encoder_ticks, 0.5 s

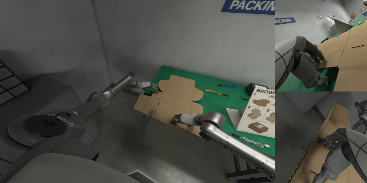R joints 41 46 -66 113 49 -49 -22, 566 -98 814, 31 -9 -95, 2 100 -9, 104, tips 9 -10 133, 25 112 135, 6 112 135, -11 113 131. L joints 39 32 -21 57 115 -57 -83, 750 194 835, 27 -56 -78, -34 71 -62, 45, tips 14 -20 134, 25 -81 135, 6 -82 135, -11 -82 132. Torso joints 769. Base. Head 27 45. Camera 129 37 1471, 63 32 -71, 45 -89 0
2511,2575,1293,3337,2608,1486,1794,104,9,-10,133,25,112,135,6,112,135,-11,113,131,2488,2410,1813,2693,3351,1401,1109,45,14,-20,134,25,-81,135,6,-82,135,-11,-82,132,769,0,0,2048,2354,2557

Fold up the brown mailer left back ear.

2559,2573,1288,3306,2729,1459,1772,104,8,-10,133,25,112,135,7,114,136,-11,113,131,2486,2391,1794,2727,3324,1440,1142,45,14,-20,134,24,-81,136,6,-82,135,-11,-82,132,769,0,0,2048,2354,2557
